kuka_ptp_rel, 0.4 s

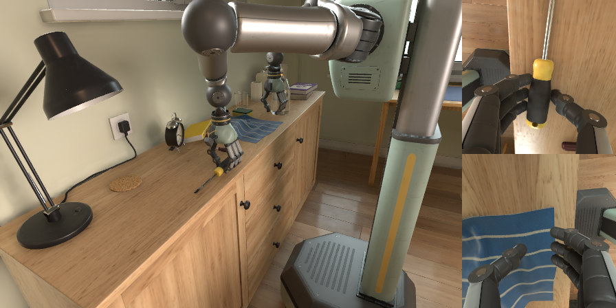R joints 113 41 -124 124 -65 4 -11, 435 -202 299, 0 1 -100, -100 1 0, 33, tips 0 -27 144, 23 24 147, 0 24 147, -23 24 147. L joints 105 59 -124 124 -69 -4 -28, 405 299 251, -1 0 -100, 100 0 -1, 27, tips 0 24 145, 23 -18 146, 0 -21 146, -23 -22 146. Torso joints 693. Base. Camera -34 970 667, 47 -77 -43, -86 -50 -6

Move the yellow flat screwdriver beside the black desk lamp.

R: PTP_REL {A1 -0.01, A2 -0.03, A3 0.00, A4 -0.06, A5 0.00, A6 0.03, A7 -0.02}
R: GRIP(34.1)
L: PTP_REL {A1 1.63, A2 0.48, A3 1.05, A4 0.89, A5 -1.81, A6 1.66, A7 0.64}
L: GRIP(12.4)
